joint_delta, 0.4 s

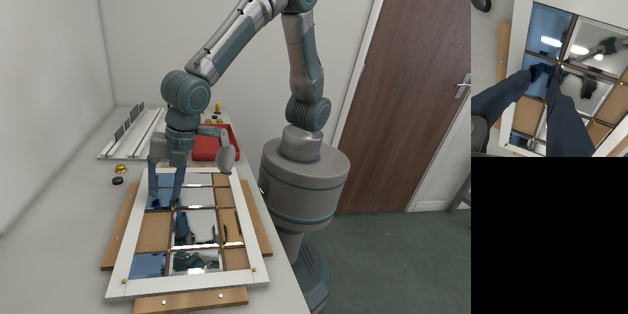R joints -36 26 105 -7 42 -50, 492 312 32, 14 1 -99, -99 -1 -14, 34. Torso joints 44. Base. Camera 440 808 405, -17 -86 -48, -99 15 8

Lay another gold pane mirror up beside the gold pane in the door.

R496494505499502505500 B500500500
